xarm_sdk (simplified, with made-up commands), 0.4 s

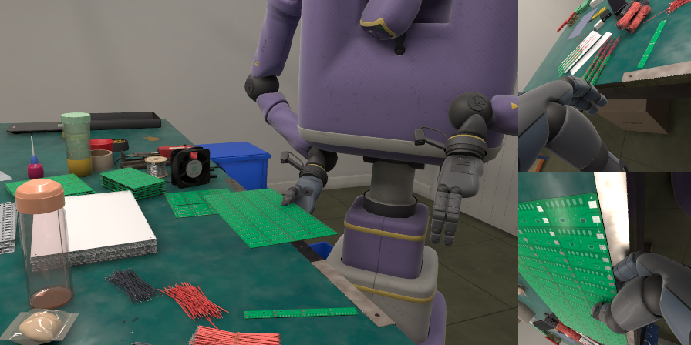R 262 -182 807, 98 -3 18, 18 -1 -98, 0, tips 17 34 105, 26 45 106, 7 45 106. L 334 121 853, 0 0 -100, -100 0 0, 83, tips 17 11 104, 26 -92 107, 7 -92 107. Camera 1093 103 1135, -89 -37 -28, -39 92 3
right.set_servo_cartesian([261.8, -181.8, 806.8, -79.7, -0.2, -91.6])
right.set_gripper_position(0)
right.move_thumb(17.2, 33.8, 104.9)
right.move_index(26.3, 44.9, 106.0)
right.move_middle(7.2, 44.9, 106.0)
left.set_servo_cartesian([333.7, 121.5, 853.4, 179.9, 0.1, -90.0])
left.set_gripper_position(850)
left.move_thumb(16.8, 10.8, 104.2)
left.move_index(26.3, -91.8, 106.6)
left.move_middle(7.2, -91.8, 106.6)

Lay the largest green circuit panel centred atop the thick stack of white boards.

right.set_servo_cartesian([263.9, -189.1, 808.9, -79.5, -0.2, -91.6])
right.set_gripper_position(3)
right.move_thumb(20.2, 58.1, 92.4)
right.move_index(26.3, 27.6, 95.5)
right.move_middle(7.2, 35.1, 101.0)
left.set_servo_cartesian([333.6, 121.6, 853.3, 179.9, 0.1, -90.0])
